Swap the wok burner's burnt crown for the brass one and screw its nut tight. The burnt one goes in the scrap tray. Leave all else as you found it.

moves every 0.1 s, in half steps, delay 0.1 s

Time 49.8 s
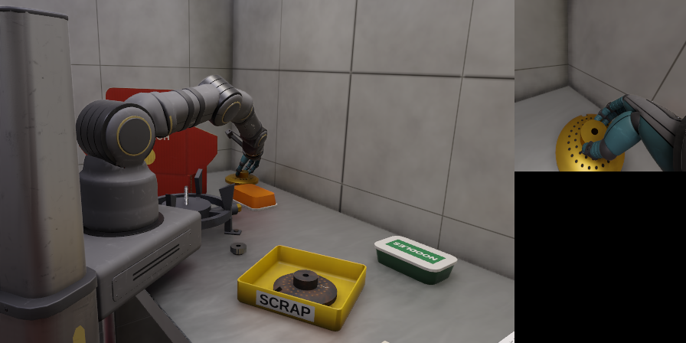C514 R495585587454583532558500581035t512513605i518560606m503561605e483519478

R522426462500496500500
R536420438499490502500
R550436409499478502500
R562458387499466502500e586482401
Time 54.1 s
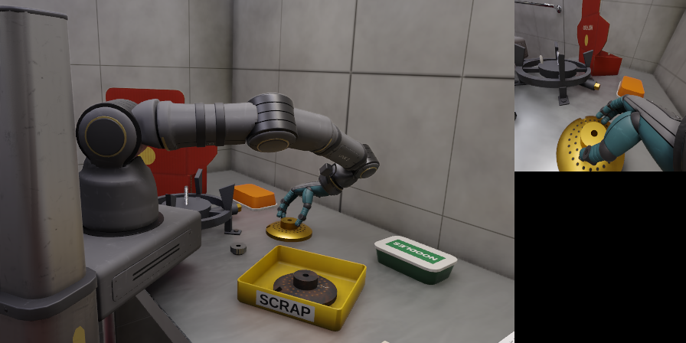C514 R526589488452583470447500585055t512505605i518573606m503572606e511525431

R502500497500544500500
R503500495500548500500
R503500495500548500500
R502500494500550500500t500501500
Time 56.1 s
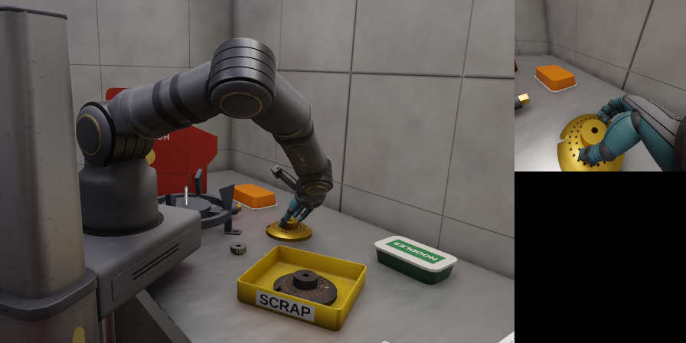C514 R527590487455583534561500579055t512505605i518573605m503573606e499506396

hold
hold
R499502502
Rm500501500
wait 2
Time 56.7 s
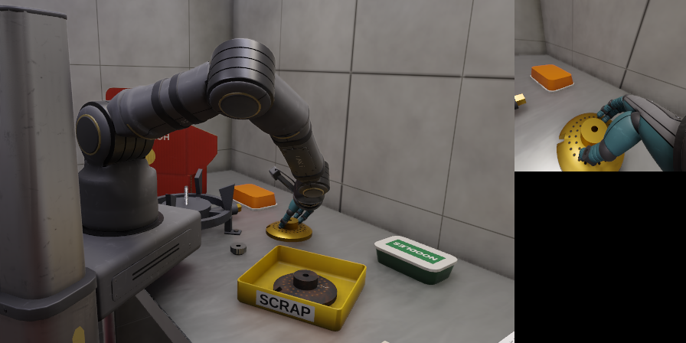C514 R527590487456583535562500578055t512505605i518573605m503573605e500506396

R498502503t500504500i500494500m500495500
hold
Ri500495500m500495500
Rt500503500i500495500m500495500
R499502502t500504500i500495500m500495500
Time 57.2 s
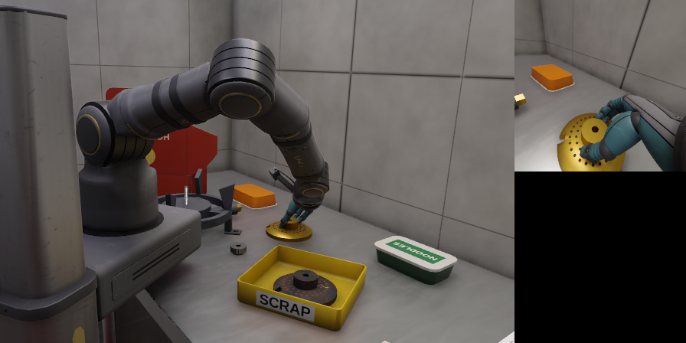C514 R527590487456583535562500578045t512509605i518567605m504568605e500506396

Ri500495500m500495500
Rt500504500i500498500m500495500
Rt500504500i500501500m500495500
Rt500500499m499495500
Rt500505500i500496500m499499500
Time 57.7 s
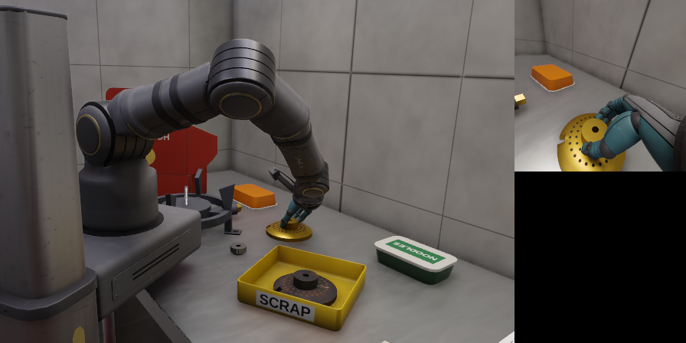C514 R527590487456583535562500578039t512512605i518565605m504564605e500506396

Rt501513498i500491499m500496499
Rt502521495i500486497m500494498
Rt502522495i499486497m500492498
Rt501522495i499485497m500491498
hold
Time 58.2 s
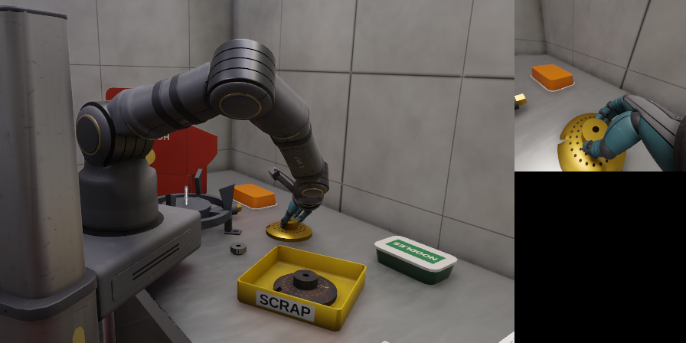C514 R526591487456583535562500578035t513515605i518562605m504563605e500506396

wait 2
R501482503500498500500
R503464507500492500500
R502442511500480500500t501519496i499488497m500493498
R504426512500468500500t504521495i500487497m500492498e496476514
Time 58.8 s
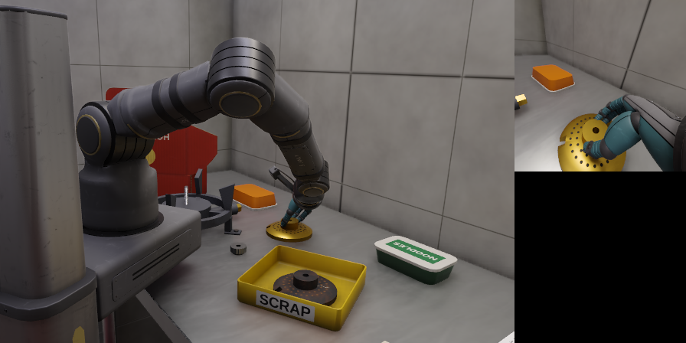C514 R527588488455583534560500580035t510515604i518562605m503563605e499504397

R507414512500460500500t505522495i500486497m500491498
R508412513500454500500
R508412513500452500500
R506414513500452500500
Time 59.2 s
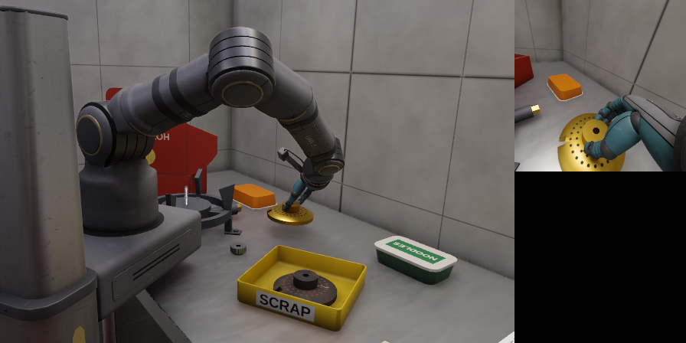C514 R527575489449583522540500592035t511515604i518562606m503563606e499502400

R505416515500452500500
R503416514500452500500
R505420515500452500500t506523494i499486496m501491497
R504424512500456500500
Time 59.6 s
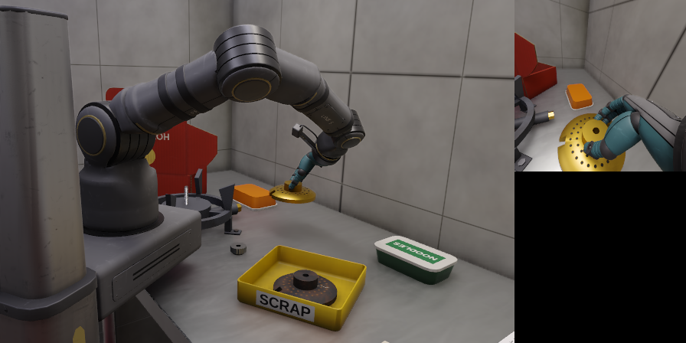C514 R528564491445583510518500598035t511515604i518562606m503563606e502501407

R504430512500464500500
R502438511500474500500
R500454507
hold
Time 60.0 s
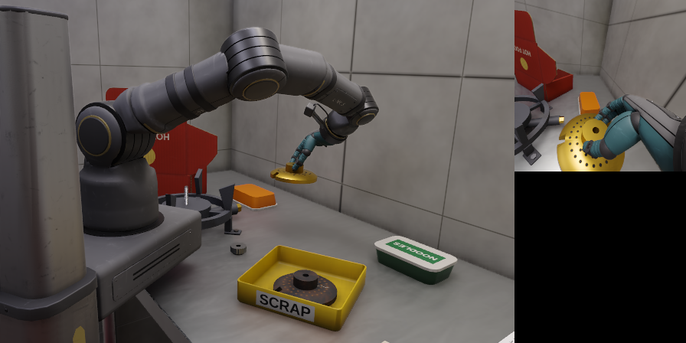C514 R528555492444583499499500600035t513515604i518562605m504563606e503501412

hold
hold
hold
B499501500
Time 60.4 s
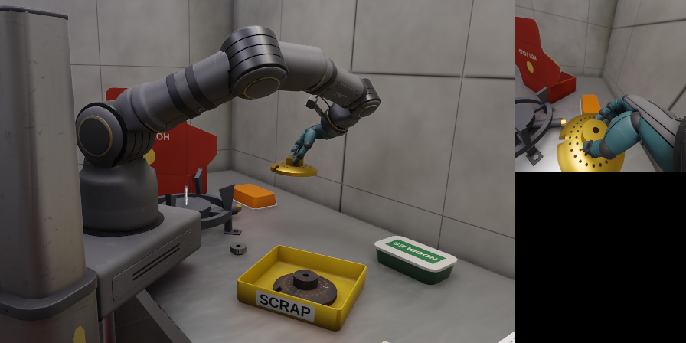C514 R528553492444583498497500600035t513515604i518562605m503563606e503500413

B495505500
Rt503522494 B486513500
B476523499
B466533499
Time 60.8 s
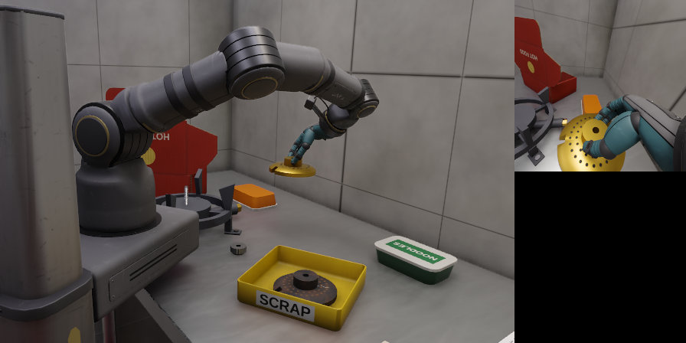C514 R525553491444583498498500600035t512515604i518562605m503563606e497500410

R495494497 B459540499
B454544499
B452546499
B453546499
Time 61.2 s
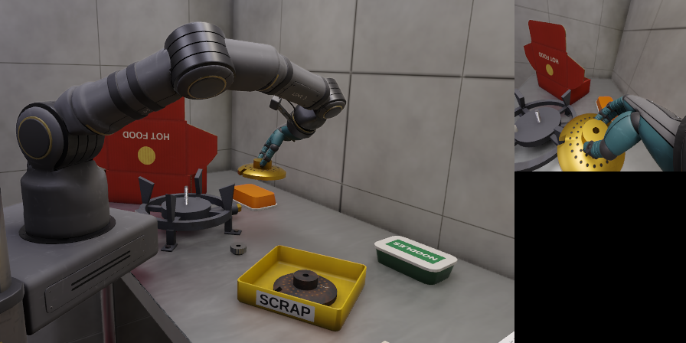C514 R500553479444583499498500600035t512515604i518562605m504563606e474501400

B456543499
B461538499
B468531500
B477522500
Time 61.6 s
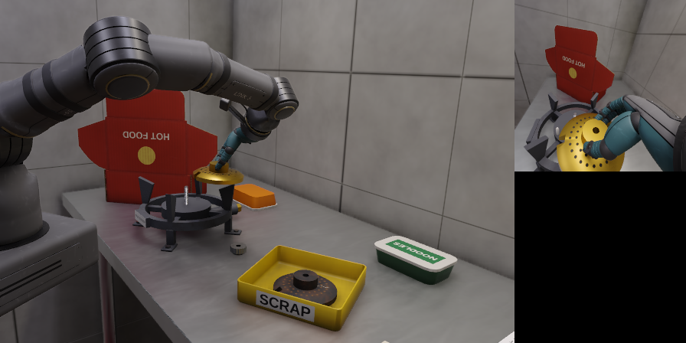C514 R479553470444583499498500600035t512515604i518562605m504563606e454501391

B488512500
hold
hold
hold
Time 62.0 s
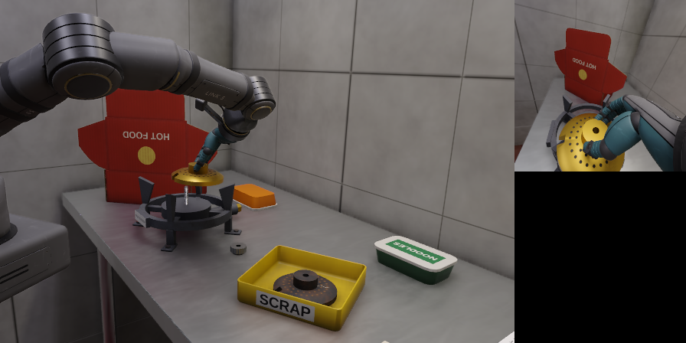C514 R475553469444583499498500600035t512515604i518562605m504563606e450501389

hold
hold
hold
R499494502
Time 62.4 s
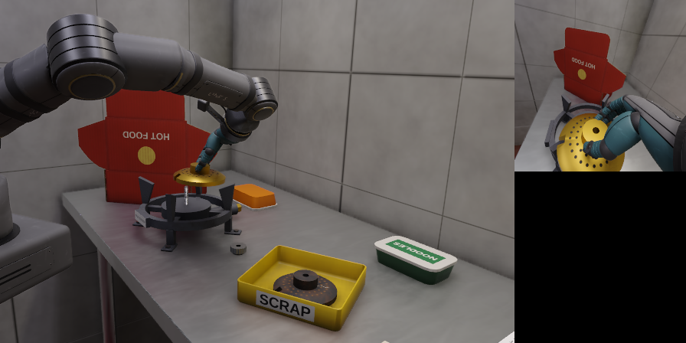C514 R475553469444583499498500600035t512515604i518562605m504563606e450501389

R493496514500496500500
R486498529500490500500
R479500543500478500500
R473502552500468500500
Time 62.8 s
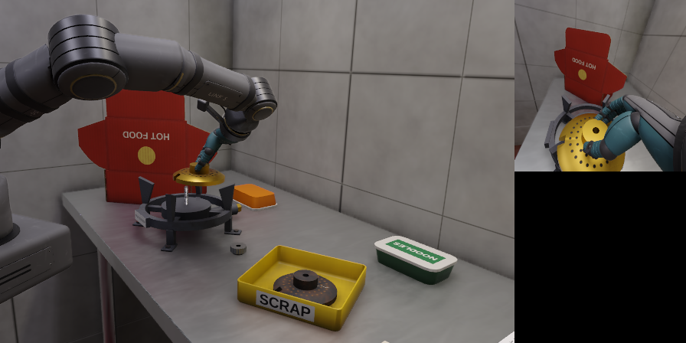C514 R474553472444583496494500600035t512515604i518562605m504563606e451501392

R471502555500458500500
R470504557500454500500
R471502560500452500500
R471504560500452500500
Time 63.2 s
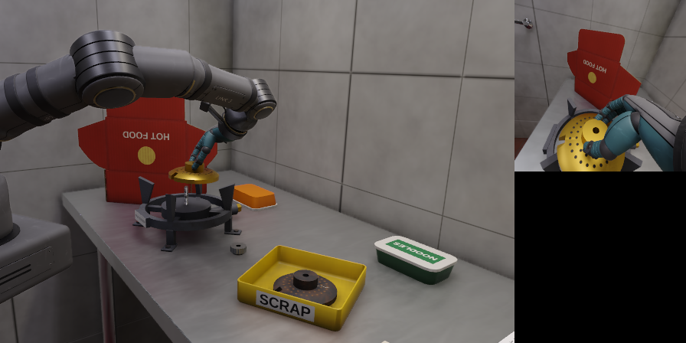C514 R470554479446583486475500597035t512515604i518562605m504563606e454507405

R470506557500454500500
R472512551500458500500t505522495
R476522540500466500500
R484526528500476500500
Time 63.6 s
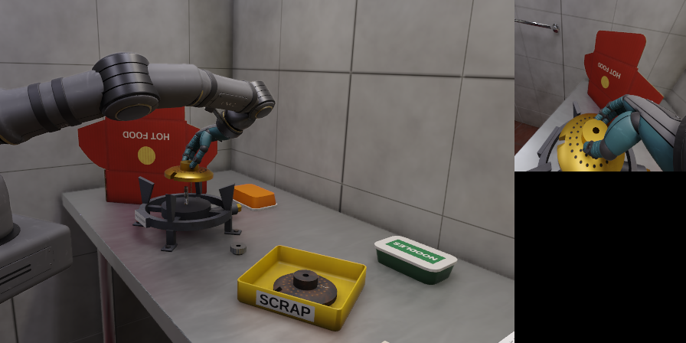C514 R466556487451583473452500588035t512514604i518562605m504563605e453513420

R490522515500486500500
R495510508
hold
hold
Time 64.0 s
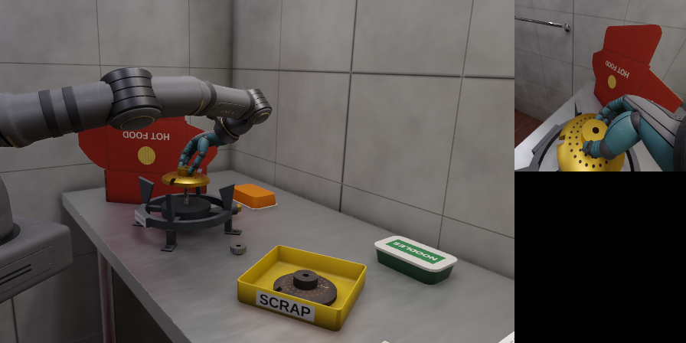C514 R464560490453583469445500583035t513514604i518562605m504562605e452516424

hold
hold
R500498500501498498500
R500502500505496496500
